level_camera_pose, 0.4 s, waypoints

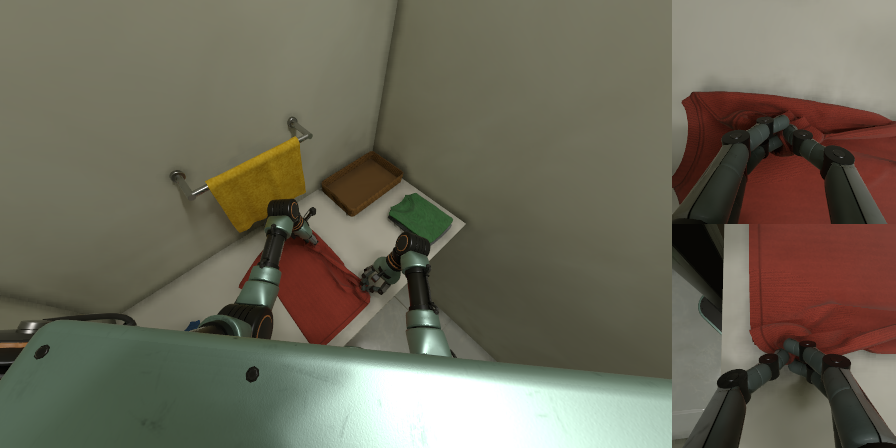R 110 761 233, -44 87 -22, -64 -12 76, 0, tips 0 -3 145, 12 8 149, -12 12 144. L -94 746 411, 24 96 13, 73 -9 -68, 0, tips 0 7 146, 12 -3 148, -12 -7 148. Base. Head 5 57. Camera 790, 0 84 54, 100 0 0
R528690308456587478436488576000t500500500i500500500m500500500 L477686353524596513573491432000t500500500i500500500m500500500 B500500500 E500500

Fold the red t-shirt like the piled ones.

R529688310458588479437489577000t500513493i500482492m500498499 L483681358534593516560491421000t500484492i500513494m500514494
